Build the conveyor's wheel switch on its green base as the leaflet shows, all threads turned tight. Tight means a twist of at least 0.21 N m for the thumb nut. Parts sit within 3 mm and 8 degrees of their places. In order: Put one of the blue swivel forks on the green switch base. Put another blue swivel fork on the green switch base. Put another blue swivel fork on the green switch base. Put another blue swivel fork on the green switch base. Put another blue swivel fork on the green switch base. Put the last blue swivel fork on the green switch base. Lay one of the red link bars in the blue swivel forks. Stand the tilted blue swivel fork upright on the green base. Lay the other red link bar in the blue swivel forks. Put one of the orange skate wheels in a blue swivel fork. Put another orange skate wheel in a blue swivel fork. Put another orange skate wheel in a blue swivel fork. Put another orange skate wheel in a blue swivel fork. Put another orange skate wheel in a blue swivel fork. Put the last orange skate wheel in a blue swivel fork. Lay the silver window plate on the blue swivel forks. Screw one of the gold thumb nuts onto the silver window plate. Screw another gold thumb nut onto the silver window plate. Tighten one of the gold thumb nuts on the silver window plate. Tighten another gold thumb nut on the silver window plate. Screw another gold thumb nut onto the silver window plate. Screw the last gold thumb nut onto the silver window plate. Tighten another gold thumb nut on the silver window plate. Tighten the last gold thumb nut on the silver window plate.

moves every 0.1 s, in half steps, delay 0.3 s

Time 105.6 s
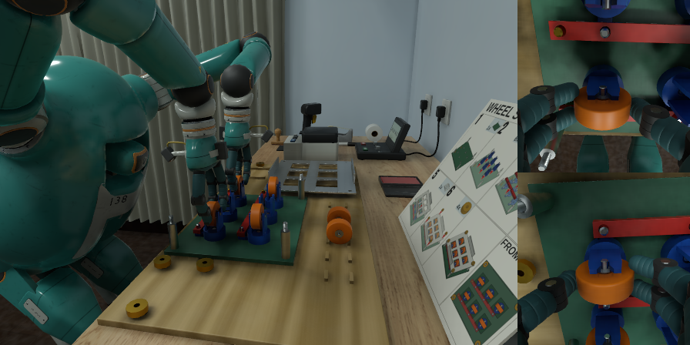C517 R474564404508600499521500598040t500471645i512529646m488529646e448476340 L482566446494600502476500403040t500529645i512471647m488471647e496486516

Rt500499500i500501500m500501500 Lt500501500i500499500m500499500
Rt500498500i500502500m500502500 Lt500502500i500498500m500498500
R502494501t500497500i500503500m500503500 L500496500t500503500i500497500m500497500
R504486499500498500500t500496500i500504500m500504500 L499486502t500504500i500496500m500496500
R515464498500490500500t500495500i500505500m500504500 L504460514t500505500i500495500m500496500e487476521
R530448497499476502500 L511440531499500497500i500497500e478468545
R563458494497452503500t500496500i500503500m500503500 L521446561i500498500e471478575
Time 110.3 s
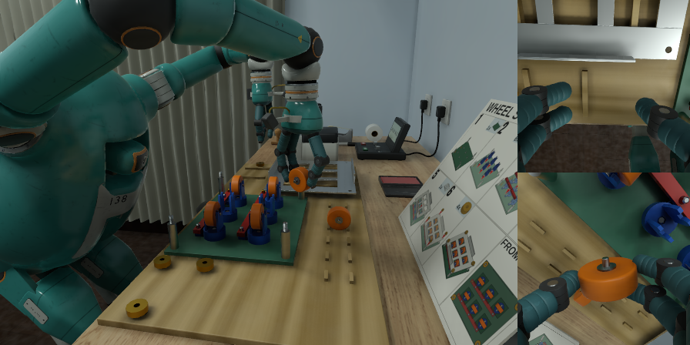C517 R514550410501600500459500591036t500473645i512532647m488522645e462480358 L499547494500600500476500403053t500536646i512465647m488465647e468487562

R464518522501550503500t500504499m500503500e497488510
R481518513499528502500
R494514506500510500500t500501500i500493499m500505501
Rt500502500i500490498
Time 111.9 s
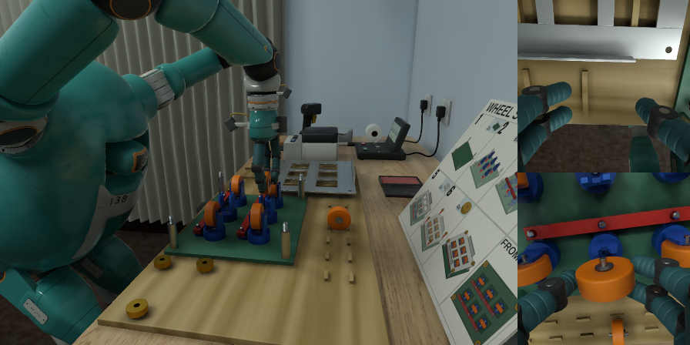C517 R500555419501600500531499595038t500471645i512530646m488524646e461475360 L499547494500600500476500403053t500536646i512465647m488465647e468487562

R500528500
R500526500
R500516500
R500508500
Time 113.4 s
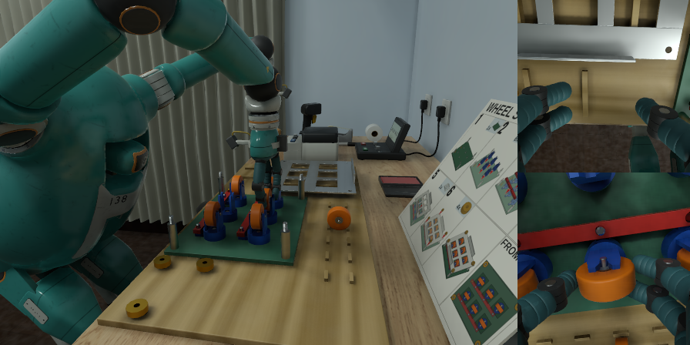C517 R501564419501600500531499595041t500470645i512532647m488525646e463478361 L499547494500600500476500403053t500536646i512465647m488465647e468487562

R545480491500552500500i500501500m500506500e502492515
R560490487500570500500t500497500i500501500m500504500e507494525
R571496487500584500500
R576500484500590500500
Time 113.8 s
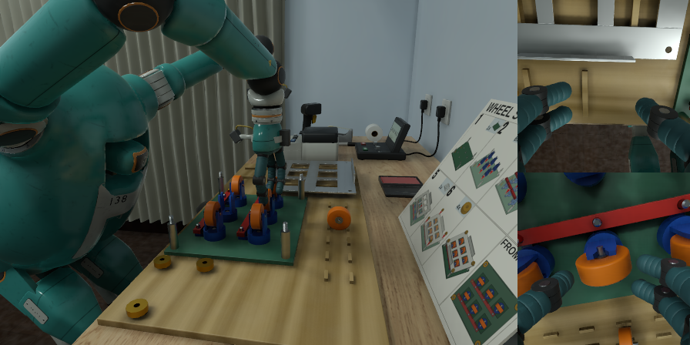C517 R504560418501600500546499589053t500465645i512536647m488533646e463477362 L499547494500600500476500403053t500536646i512465647m488465647e468487562

R578502484500590500500i500501500e520520538
R578502484501588498500e522520544
R574502485499586497500e522526544
R562504488498574499500e519532539
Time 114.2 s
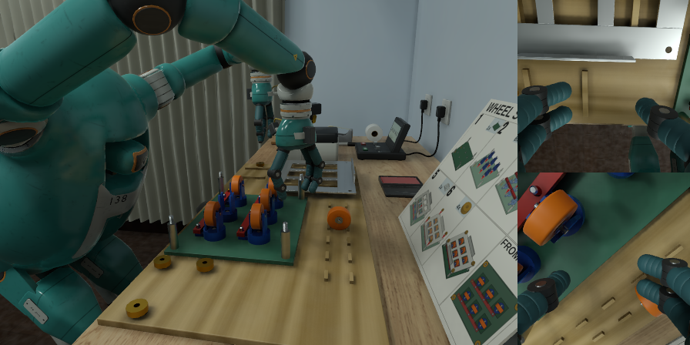C517 R520559415501600500589499545056t500463645i512536647m488536646e467480370 L499547494500600500476500403053t500536646i512465647m488465647e468487562

R549508492500556500500e517530534
R529510494501532498500
R511510497501512498500 L500500500
R503508499
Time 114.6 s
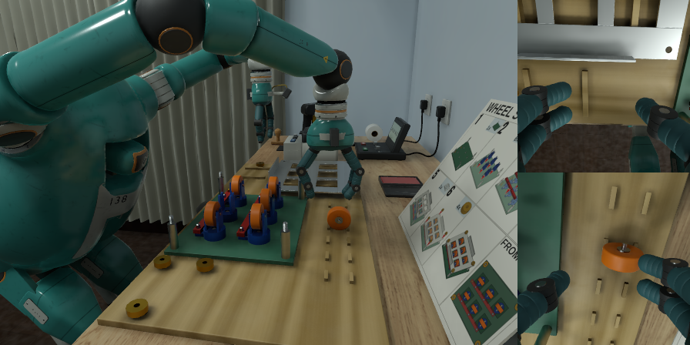C517 R535560413500600500599500487057t500462645i512537647m488536646e471486379 L499547494500600500476500403053t500536646i512465647m488465647e468487562

hold
hold
hold
R500510500
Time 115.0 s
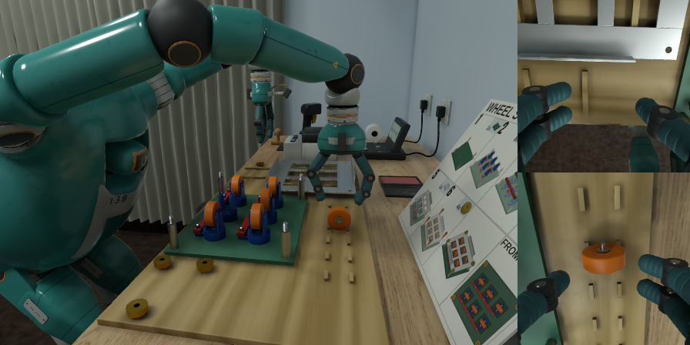C517 R537562412501600500597499477057t500462645i512537647m488536646e472488379 L499547494500600500476500403053t500536646i512465647m488465647e468487562

R500522500
R500538500
R500544500t500504500i500496500m500496500
R500540500t500505500i500490500m500495500
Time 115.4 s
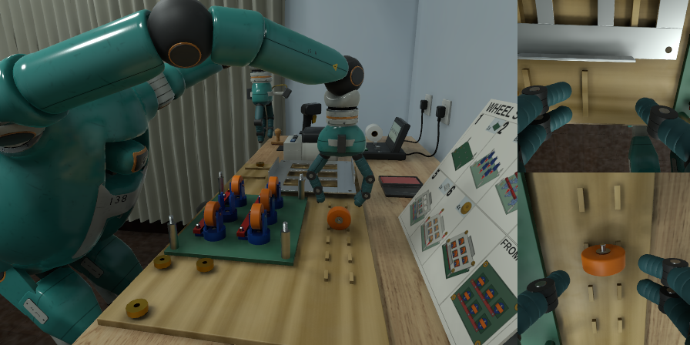C517 R537564412501600500597499478057t500462645i512537647m488536646e472489379 L499547494500600500476500403053t500536646i512465647m488465647e468487562

R500528500t500505500i500495500
R499516502t500505500i500495500m500495500
Rt500505500i500496500m500496500
R500500500t500505500m500496500
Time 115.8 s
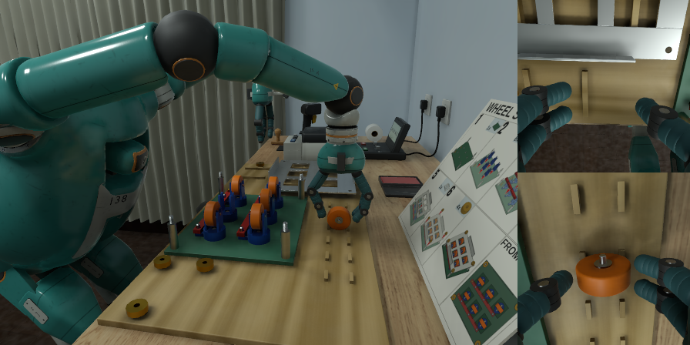C517 R537572412501600500597499478048t500466645i512530647m488532646e473493379 L499547494500600500476500403053t500536646i512465647m488465647e468487562

Rt500506499i500495499m500497500
Rt500518494i500485496m500487497
R500496500t500528489i500477493m500479494
R500480500t500525491i500479494m500482495e500484508
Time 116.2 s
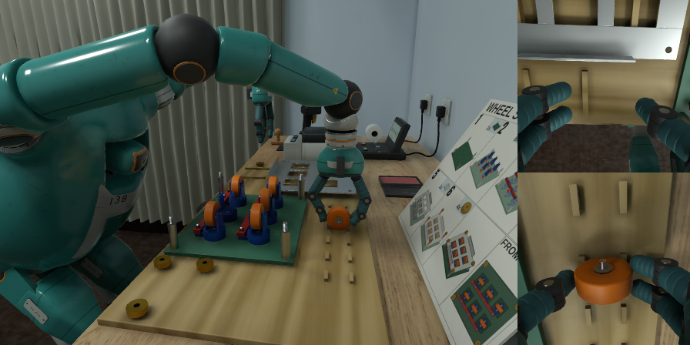C517 R537573412501600500597499478043t500469646i512529647m488529646e473494379 L499547494500600500476500403053t500536646i512465647m488465647e468487562

R497460501499498502500t500523492m500482495
R484436503500486500500t500520494i500481495m500483496
R465418506500472500500t500519494i500482495m500485496
R433416513500450500500t500518495i500483496
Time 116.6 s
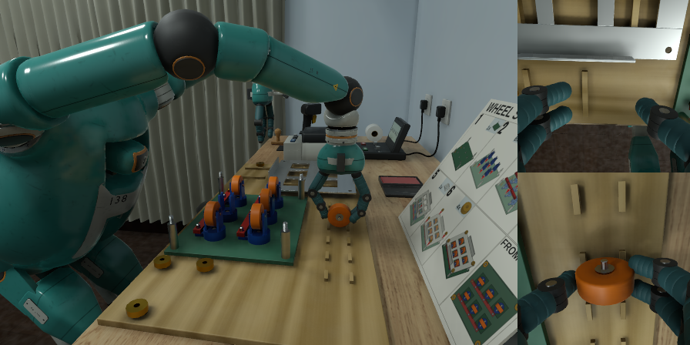C517 R537569412501600500598499478039t500472645i512529647m488528646e473491380 L499547494500600500476500403053t500536646i512465647m488465647e468487562

R406432521500428500500t500517495i500484496m500486497e458426453
R390460524500416500500m500487497e455438450
R383484525499412502500t500516496i500485496e462460453
R383496525499410502500m500488497e467472456
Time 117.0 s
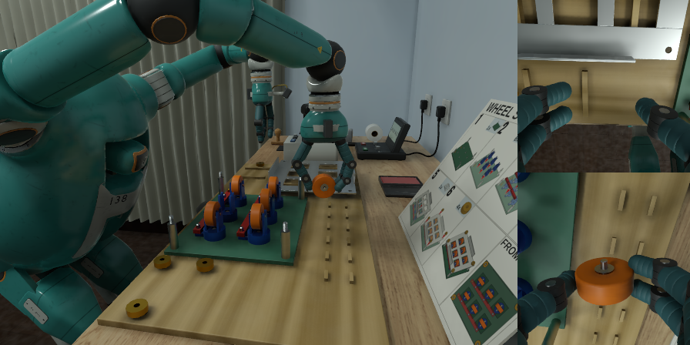C517 R526554414501600500600499507040t500471645i512528647m488528646e468480374 L499547494500600500476500403053t500536646i512465647m488465647e468487562

R383498525499410502500i500486496e471478464
R385500525501412503500e476484470
R392502523501418503500t500515496e482490478
R415510518499436502500i500487497m500489497
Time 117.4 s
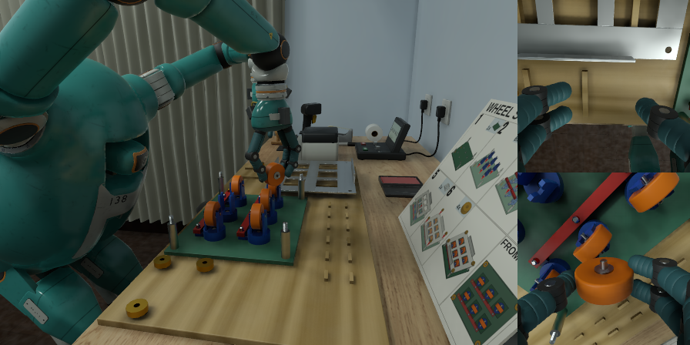C517 R501550420502600500574498567040t500471645i512528647m488528646e459470364 L499547494500600500476500403053t500536646i512465647m488465647e468487562

R442520511499456502500
R473520506499478502500
R491514501
R500508500502500501500
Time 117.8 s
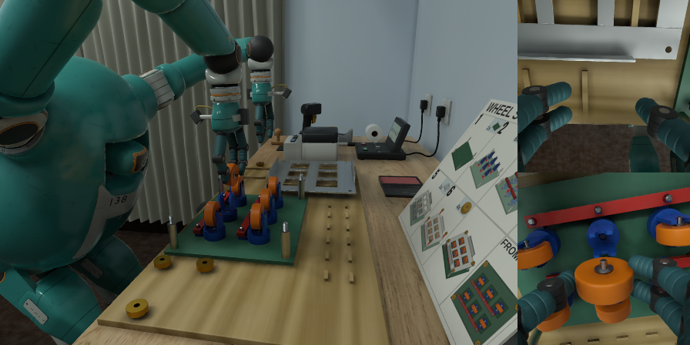C517 R480552424502600500525499597040t500471645i512528647m488528646e456468359 L499547494500600500476500403053t500536646i512465647m488465647e468487562

hold
R500500500
hold
hold
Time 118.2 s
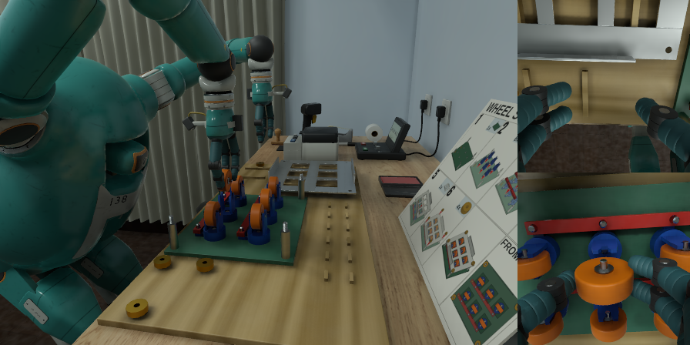C517 R479554425501600501522499597040t500471645i512528647m488528646e456469359 L499547494500600500476500403053t500536646i512465647m488465647e468487562

R499502502499500496500
R497504501498500493500e501500503
R497508501496498492500e506508500
R497512501498498493500e509512499
R499520502499500496500
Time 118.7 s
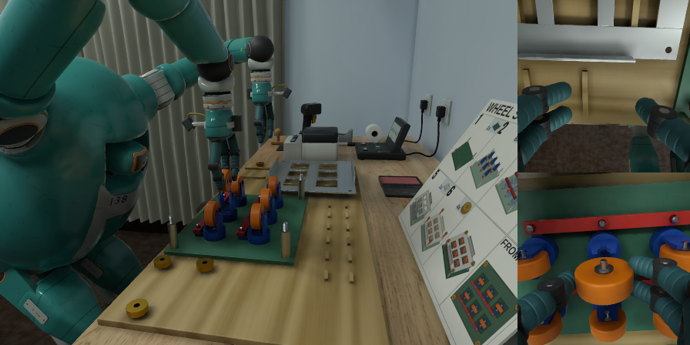C517 R478555425503600500522499597040t500471645i512528647m488528646e456468359 L499547494500600500476500403053t500536646i512465647m488465647e468487562

R500524500
R500528500
R500526500
R500524500
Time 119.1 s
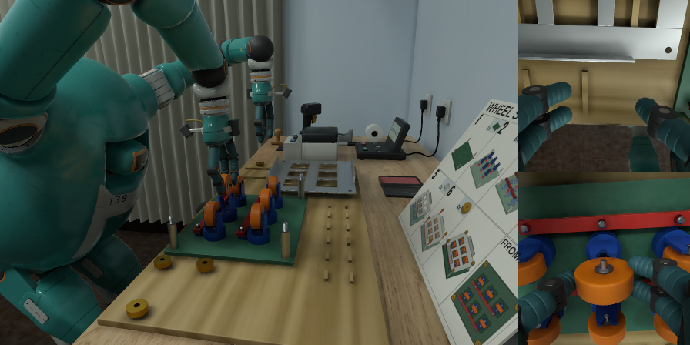C517 R478559425508600499522499598040t500471645i512528647m488528646e458471359 L499547494500600500476500403053t500536646i512465647m488465647e468486562

R498520499
R498512499
hold
hold
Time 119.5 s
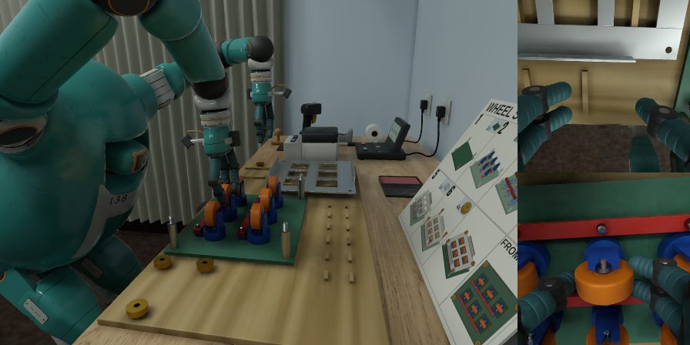C517 R478564425508600499522499598040t500471645i512528647m488528646e460473360 L499547494500600500476500403053t500536646i512465647m488465647e468486562

Rt500511497i500490498m500492498 L516504503500490500500t500495500i500504500m500505500
Rt500504499i500497499m500497499 L538510506500474500500t500488500i500512500m500513500
Rt500499500i500501500m500501500 L570516509500454500500t500488500i500512500
R502498501t500498500i500502500m500502500 L598522514500436500500t500487500i500512500m500513500
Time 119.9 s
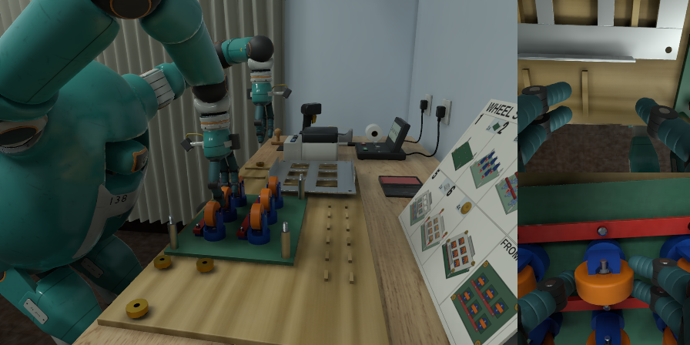C517 R478565425508600499522499598040t500471645i512528647m488528646e461474360 L501547495500600500478500402052t500535646i512466647m488466647e468487562

R502494501t500497500i500503500m500503500 L612526516500424500500t500496499i500503499m500504499
R502486501t500496500i500504500m500504500 L618528518500420500500t500485495i500511497m500512496e542504459
R503460509500506500500t500495500i500505500m500505500 L620528518500420500500t500496500i500505500m500504500e547506450
R509438524502516501500t500504500i500495500m500496500 L620526518501420498500i500503501e549510444
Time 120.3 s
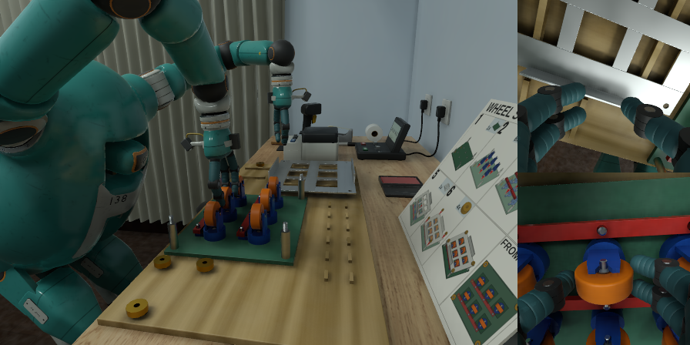C517 R478564425508600499522499598045t500468645i512531647m488530646e460474360 L520552497499600500523500403025t500521646i512479647m488480647e475488557

R523440553502538501500t500512500i500488500m500488500e498468547 L620528518501420498500t500500501i500501500m500500501e551516436
R536458580504558501500e512476581 L619526516501420498500t500486494i500511496m500511496
R543480597504570501500t500512500i500488500m500488500e522490599 L608524517501428498500t500501500i500501500m500501500
R546496602503574503500t500504499i500496499m500497499e529510603 L594520515501438498500m500498501
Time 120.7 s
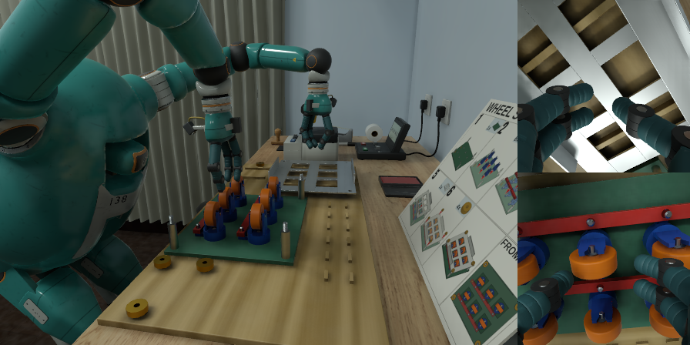C517 R481553431507600499536498593042t500470645i512529647m488529646e459469364 L546558501499600500574501433015t500516645i512483646m488484647e486491544

R546500607504578501500t500501500i500498500m500499500e531530602 L567514508501456498500
R547502611504580501500t500503499i500497499m500498499e521532607 L539508504501474498500
R549502613504582501500t500516494i500487496m500488496e509532618 L516504501501488498500
R548500615504582501500t500503500i500497500m500496500e497534623 L506500502
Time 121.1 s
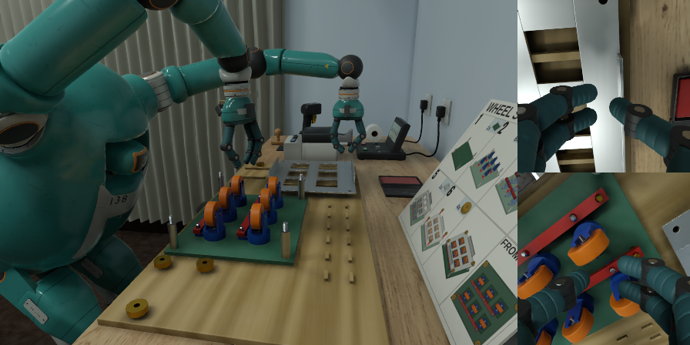C517 R490550453505600499580497561023t500479645i512520646m488520646e464470387 L565562504499600500596501472013t500516645i512485646m488485646e495497528

R545510606504578501500t500504499i500497499m500497500e492546619
R544522593502570501500t500494503i500504502m500505502e488562613
R533536569503550499500t500502500i500498500m500499500e490560587
R519544541501530498500t500509497i500492498m500493498
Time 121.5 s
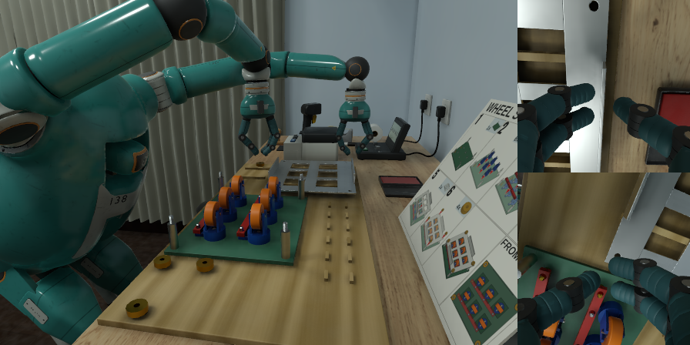C517 R500551477501600499600499504010t500486643i512513645m488514645e465479413 L568563505499600500597501478015t500517645i512485646m488485647e497498526

R509536518501514498500t500498501i500502501m500502501
R505520504m500502501
Ri500506502m500504502
R501502498
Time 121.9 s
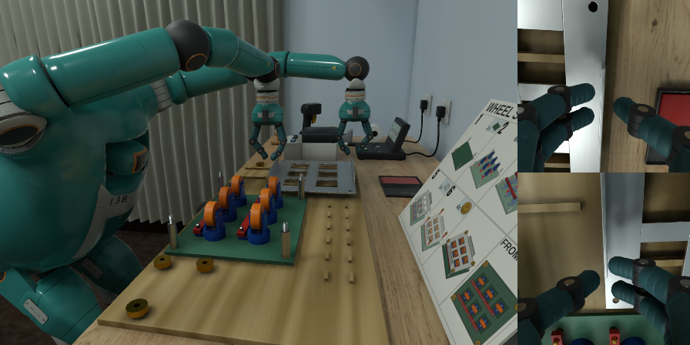C517 R504559488500600499598499478004t500490643i512510645m488512645e463489426 L568563505499600500597501477015t500517645i512485646m488485647e497498526

R500500500
hold
hold
R501506503 L498508499
R501516503502500501500 L498516499501498503500
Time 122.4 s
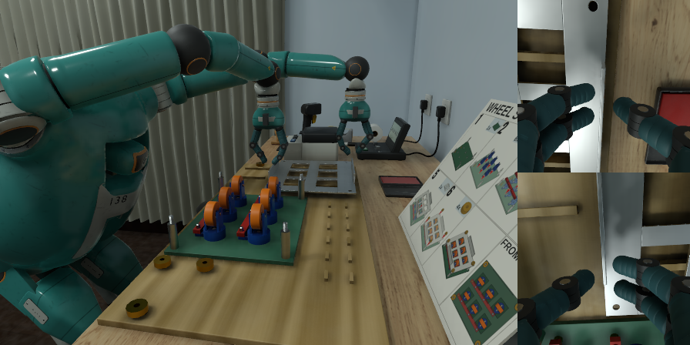C517 R505561488501600500597499478015t500483645i512516647m488516647e463491427 L568563505499600500597501477015t500517645i512485646m488485647e497498526

R501530503 L499530502
R500540500 L500540500
R499536502 L500538500
R500524500 L500528500
R500514500 L500516500
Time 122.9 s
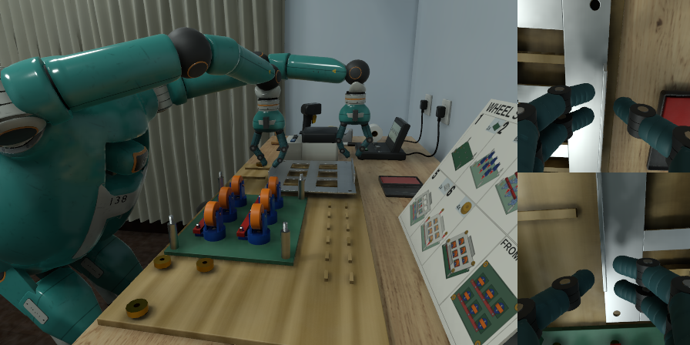C517 R505565488501600501598499478015t500483645i512516647m488516647e464494427 L567568505498600501598502478015t500517645i512485646m488485647e497501526

hold
hold
Rt500501500i500498500m500498500 Lt500499500i500501500m500502500
Rt500504500i500495500m500495500 Lt500496500i500504500m500505500
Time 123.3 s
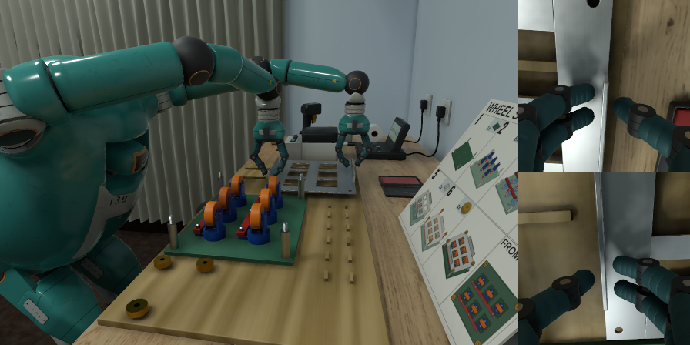C517 R505570488501600500598499478015t500483645i512516647m488516647e465496427 L567573505498600501598502478015t500517645i512485646m488485647e497503526

Rm500495500 Lm500505500
Rt500504501i500495500m500495500 Lt500496501i500504501m500505500
Rt500504501i500495500m500495500 Lt500496501i500504501m500505500
Rt500504500i500495500m500495500 Lt500495500i500505500m500505500
Rt500506500i500495500m500495500 Lt500494500i500506500m500506500
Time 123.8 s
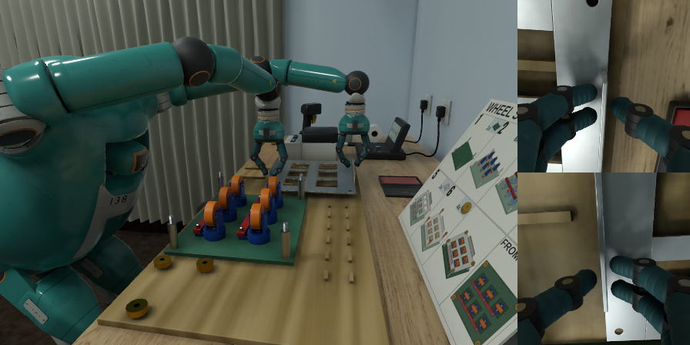C517 R505570488501600501598499478008t500487645i512512647m488512647e465496427 L567573505498600501598502478008t500514645i512488646m488489647e497503526

Rt500503499i500498499m500498499 Lt500497499i500502499m500503499
Rt500514493i500489495m500489495 Lt500487493i500511495m500511494
Rt500524485i500480489m500481489 L500502500t500476485i500519490m500520489
Rt500529480i500476486m500476486 Lt500471481i500523487m500524486
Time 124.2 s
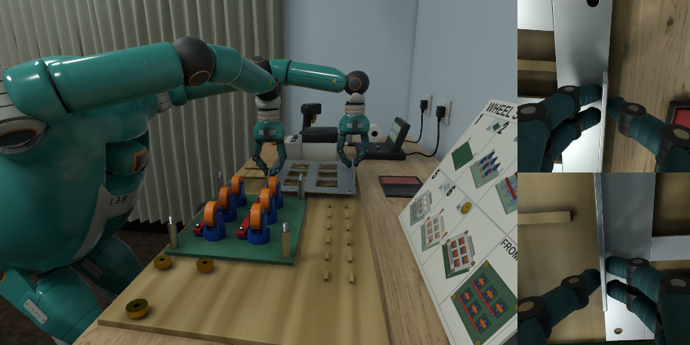C517 R505570488501600501597499478001t500490646i512508648m488508647e465496427 L567573505498600501598502478001t500510646i512491648m488492648e497503526

Rt500527482m500477487
Rt500528482i500476487m500477487 Lm500524487
Li500523488
hold
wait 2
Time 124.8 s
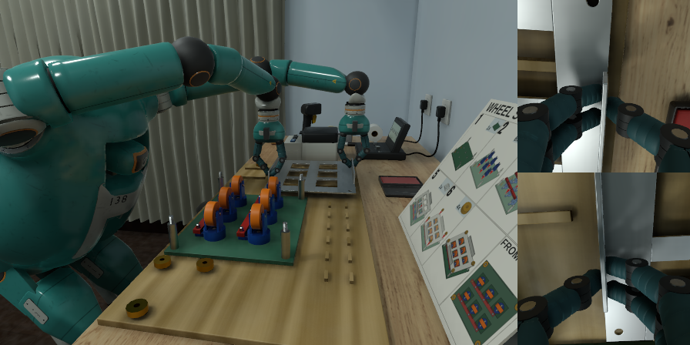C517 R505570488501600500598499478000t500493645i512507646m488507646e465496427 L567573505498600501598502478000t500508645i512493646m488493646e497503526

hold
R500496500 L501498498
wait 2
R501488498 L500488500
R501478498 L500478500
R500462500 L498460499
R500446500e491470501 L498446499
R503438499e490468505 L498436499
R503438499 L498436499
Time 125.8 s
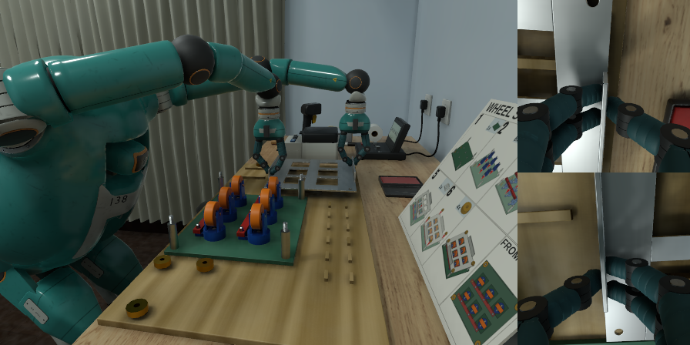C517 R505567488501600500598499478000t500493645i512507646m488507646e464494427 L567570504498600501598502478000t500508645i512493646m488493646e497501526

R497446495 L493446496
R493454487 L490456486
R483472467500502500500 L477472468
R470488449 L464486447
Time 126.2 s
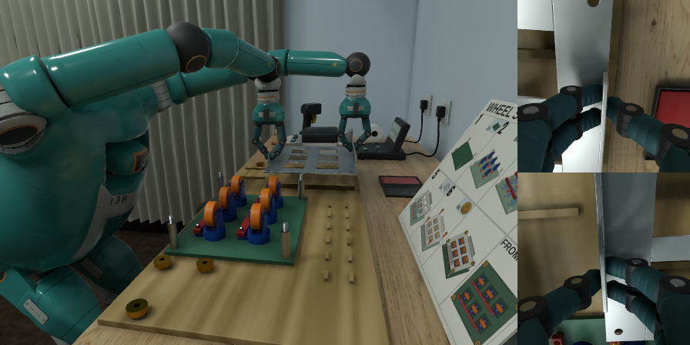C517 R505556488501600500598499478000t500493645i512507646m488507646e463489427 L567559504499600501598502478000t500508645i512493646m488493646e497497525

R457494430e516454409 L455494429
R450496419e509454402 L448498419
R447498414e502458404 L444498416
R444500416e503474403 L444498418498500499500
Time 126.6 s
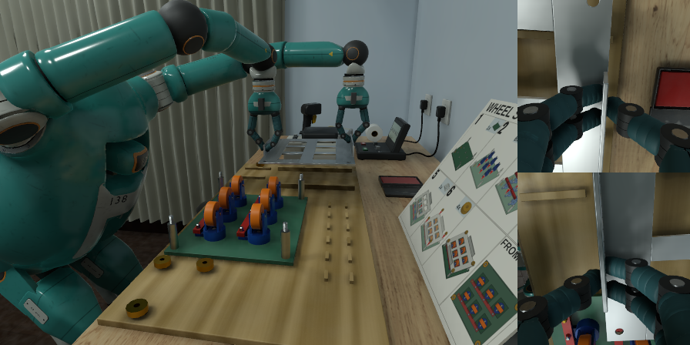C517 R499550480501600500597499477000t500493645i512507646m488507646e464478412 L562552496499600501598502478000t500508645i512493646m488493646e495491527

R446500416e499482403 L444498416
R446500416e489478413 L446500416
R444500416e487488412 L446498416
R444498416e489500409 L446496416
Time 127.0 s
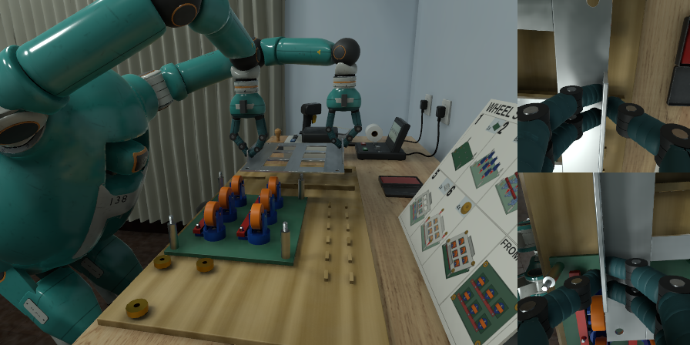C517 R490550464502600501597499477000t500493645i512507646m488507646e465472396 L552552481499600501598501478000t500508645i512493646m488493646e494488526

R445500414e481498412 L446498418
R446500416 L446496418
R444500416 L446498418
R444500416497498501500e467504417 L448498419e502486446
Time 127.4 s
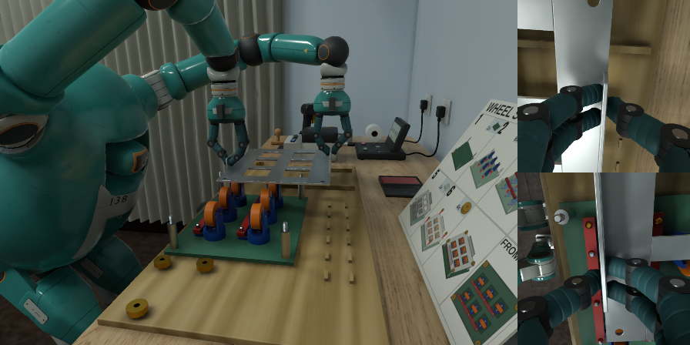C517 R477550444502600501597498477000t500493645i512507646m488507646e461468372 L539552460499600501598501478000t500508645i512493646m488493646e495485518

R446500418e467516417 L449498421e500486446
R450500424 L452498426e500490448
R460500441500500500500 L461498442
R473500460 L475496459
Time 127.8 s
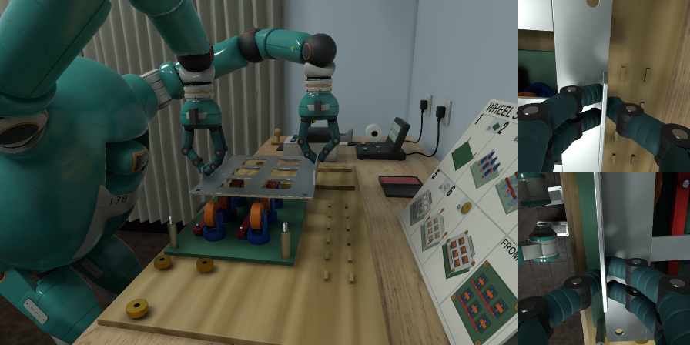C517 R465550426502600500598498478000t500493645i512507646m488507646e454469354 L528552442499600501598501478000t500508645i512493646m488493646e496482507

R486500479 L488498479
hold
R498498499 L500498500
hold
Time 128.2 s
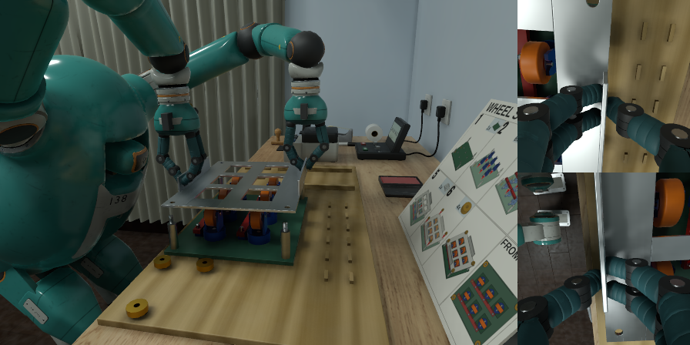C517 R458550415502600500597498478000t500493645i512507646m488507646e448470345 L521552432499600501598501478000t500508645i512493646m488493646e495482501

hold
hold
hold
R497500501 L501498503
hold
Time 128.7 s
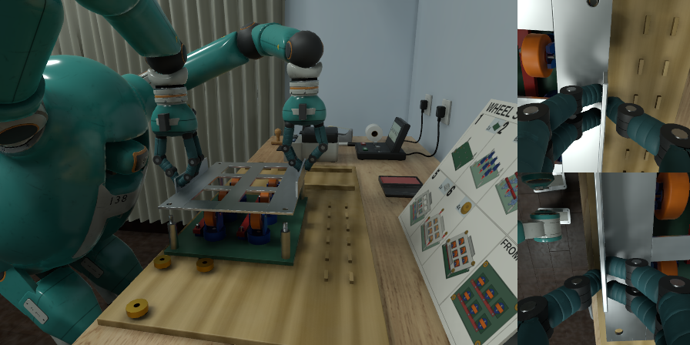C517 R458551414502600500597498478000t500493645i512507646m488507646e447470344 L520552431499600501598501478000t500508645i512493646m488493646e495482500

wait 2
R498506499t500524486i500478488m500479489 L501504503t500476485i500520489m500522488
R498512499t500521488i500480490m500481491 L501512504t500478487i500518490m500520490
R497516501t500520489i500482491m500482491 L501516504t500480489i500517491m500518491
R497518501499498502500t500519490i500483491m500483492 L501516504t500481490i500516492m500517492
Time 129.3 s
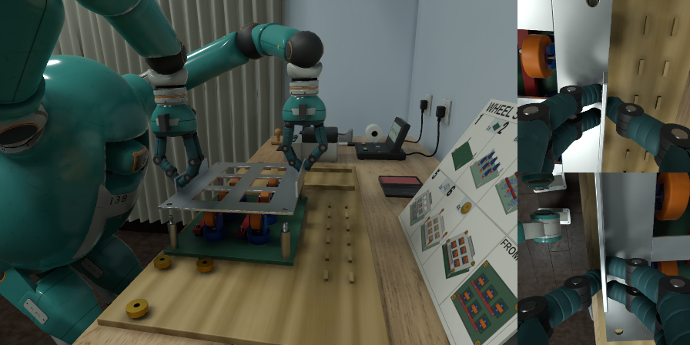C517 R457551414502600500597498478000t500493645i512507646m488507646e448470344 L520552431499600500598501478000t500508645i512493646m488493646e496482500

R496520501t500518491i500483492m500484492 L501518503t500482490
R496520499t500517491i500484492 L502520501t500482491i500515493m500516492
R496520499m500485493 L502520501t500483491
R496520499 L501518503
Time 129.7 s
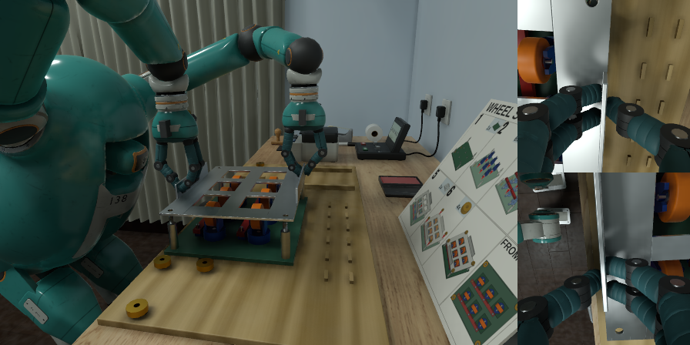C517 R457554414502600500598498478000t500492645i512507646m488508646e450471345 L520556431499600501598501478000t500508645i512493646m488493647e496483501

R496514501t500516491 L501512503i500514493
R497508501t500516492i500485493 L501506503t500483491m500515492
L502502501
hold
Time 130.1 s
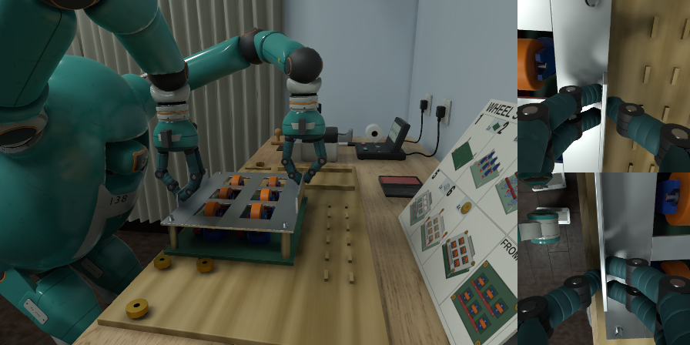C517 R458559414502600500598498479000t500492645i512508646m488508646e452474345 L520560431499600500598501478000t500508645i512493646m488493647e497485501

hold
hold
R496504499500500500500t500508497i500492497m500492497 L502500501t500492496i500507497m500508497
Rt500500499i500499500m500499500 L502500501501498498500t500499500i500501500m500501500
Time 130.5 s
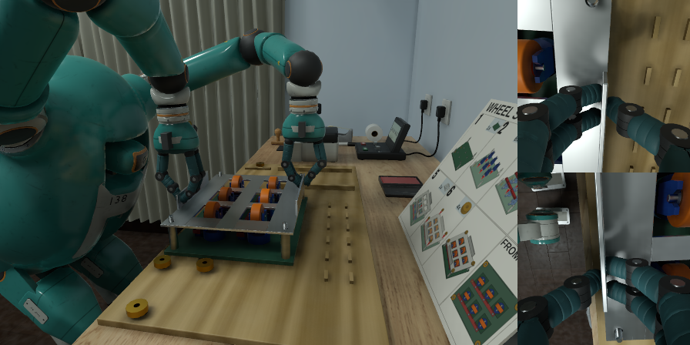C517 R458559415502600500598498479000t500492645i512508646m488508646e452474346 L520561431499600500598501478000t500508645i512493646m488493646e497486500

Rt500498500i500501500m500501500 Lt500502500i500499500m500499500
R499502497t500497500i500502500m500503500 L501496503t500503500i500498500m500498500
R499482497t500497500i500503499m500503499 L501480503t500504499i500497499m500497499
R500462500501500503500t500492500i500508499m500508499 L500460500t500508500i500492499m500492499
R501454503t500492500i500508500 L498454499498502499500m500491499
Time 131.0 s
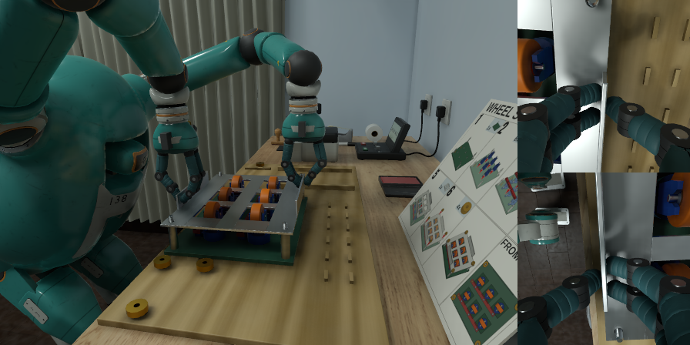C517 R457559414502600500598498479001t500491645i512509647m488509647e452474345 L520561431500600500598500479001t500509646i512491647m488491647e497486500

R502460501499500502500m500506500 L498462499t500506500i500494500m500494500
R500476500i500503500 L500478500t500503500
Ri500501500
hold
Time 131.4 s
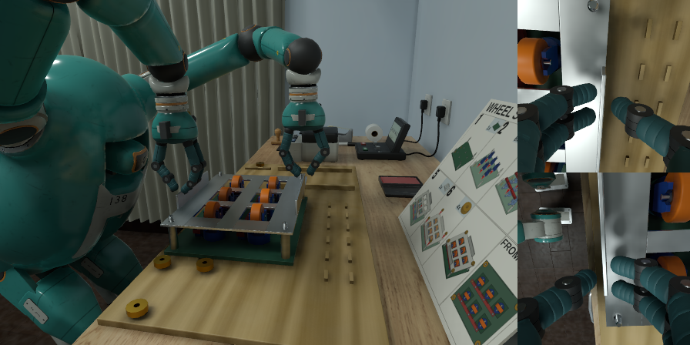C517 R457552414501600500598499479016t500483645i512517646m488516646e448471344 L520553432500600500598500478016t500517645i512484646m488483646e496482502

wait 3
R503502499
hold
R502500501
hold
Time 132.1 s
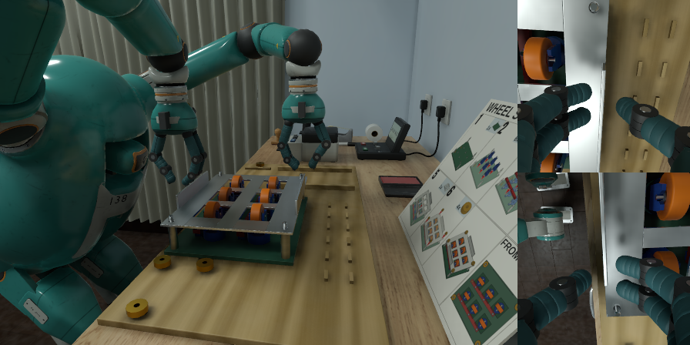C517 R457550414500600500598500479020t500481645i512518647m488518646e448471344 L520551432500600500598500478020t500519645i512482646m488482646e495482502

hold
B499499500
B491497500
B477493500
B465489500
